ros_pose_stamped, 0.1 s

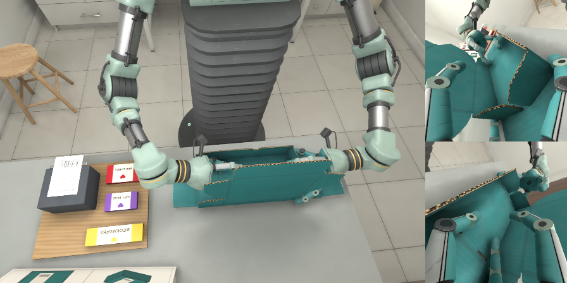R 487 -49 48, -3 88 -47, 86 26 44, 58, tips 0 -37 147, 30 18 147, -34 17 147. L 494 117 57, 2 -97 -25, -87 11 -47, 142, tips 0 95 138, 58 -34 149, -76 -49 141. Base. Camera 708 -138 697, -46 5 -89, 10 100 1
right_pose: {position: {x: 0.4871, y: -0.0493, z: 0.0478}, orientation: {x: -0.418, y: -0.748, z: -0.442, w: 0.264}}
right_gripper: {position: 0.0580}
right_thumb: {thumb_x: 0.0000, thumb_y: -0.0373, thumb_z: 0.1471}
right_index: {index_x: 0.0304, index_y: 0.0178, index_z: 0.1468}
right_middle: {middle_x: -0.0343, middle_y: 0.0173, middle_z: 0.1469}
left_pose: {position: {x: 0.4941, y: 0.1171, z: 0.0566}, orientation: {x: 0.406, y: -0.679, z: 0.530, w: 0.305}}
left_gripper: {position: 0.1421}
left_thumb: {thumb_x: 0.0000, thumb_y: 0.0955, thumb_z: 0.1378}
left_index: {index_x: 0.0584, index_y: -0.0337, index_z: 0.1488}
left_middle: {middle_x: -0.0757, middle_y: -0.0487, middle_z: 0.1409}
base: {forward: 0.0000, left: 0.0000, turn_left: 0.000}

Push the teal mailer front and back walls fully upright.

right_pose: {position: {x: 0.4919, y: -0.0867, z: 0.0507}, orientation: {x: -0.417, y: -0.749, z: -0.442, w: 0.265}}
right_gripper: {position: 0.0635}
right_thumb: {thumb_x: 0.0000, thumb_y: -0.0405, thumb_z: 0.1468}
right_index: {index_x: 0.0348, index_y: 0.0205, index_z: 0.1468}
right_middle: {middle_x: -0.0355, middle_y: 0.0200, middle_z: 0.1469}
left_pose: {position: {x: 0.4949, y: 0.1172, z: 0.0536}, orientation: {x: 0.404, y: -0.681, z: 0.531, w: 0.301}}
left_gripper: {position: 0.1377}
left_thumb: {thumb_x: 0.0010, thumb_y: 0.0828, thumb_z: 0.1436}
left_index: {index_x: 0.0581, index_y: -0.0337, index_z: 0.1489}
left_middle: {middle_x: -0.0644, middle_y: -0.0301, middle_z: 0.1480}
base: {forward: 0.0000, left: 0.0002, turn_left: 0.000}
